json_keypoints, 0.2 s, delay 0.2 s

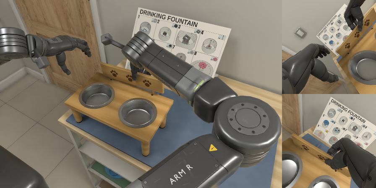R 543 -16 193, -4 24 -97, 99 17 1, 6, tips 12 35 125, 18 57 125, 4 56 125, -13 53 121, -27 52 109. L 465 173 231, 34 -1 -94, -91 25 -33, 80, tips 15 1 124, 21 -94 125, 4 -94 125, -13 -95 122, -28 -96 107. Base. Camera 64 -334 681, 59 37 -71, 51 -86 -2
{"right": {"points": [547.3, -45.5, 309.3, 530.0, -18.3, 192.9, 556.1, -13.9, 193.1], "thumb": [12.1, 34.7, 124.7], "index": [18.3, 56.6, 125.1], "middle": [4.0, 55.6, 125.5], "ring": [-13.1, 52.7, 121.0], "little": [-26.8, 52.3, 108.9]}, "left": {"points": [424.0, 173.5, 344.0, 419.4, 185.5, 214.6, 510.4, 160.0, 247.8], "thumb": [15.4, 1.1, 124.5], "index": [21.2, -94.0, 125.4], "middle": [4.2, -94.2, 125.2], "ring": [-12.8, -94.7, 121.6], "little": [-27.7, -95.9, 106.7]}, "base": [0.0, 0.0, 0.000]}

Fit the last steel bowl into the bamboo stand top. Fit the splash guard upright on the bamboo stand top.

{"right": {"points": [551.9, -44.9, 311.3, 534.1, -15.4, 195.9, 554.0, -14.0, 194.9], "thumb": [16.9, 67.7, 109.7], "index": [19.4, 37.7, 116.3], "middle": [4.5, 49.2, 122.0], "ring": [-11.8, 46.2, 118.0], "little": [-26.8, 51.6, 108.9]}, "left": {"points": [423.8, 173.6, 344.2, 419.1, 185.4, 214.7, 510.2, 160.0, 247.9], "thumb": [15.5, 1.1, 124.5], "index": [21.1, -94.1, 125.4], "ring": [-12.8, -94.9, 121.6], "little": [-27.5, -95.3, 106.6]}}
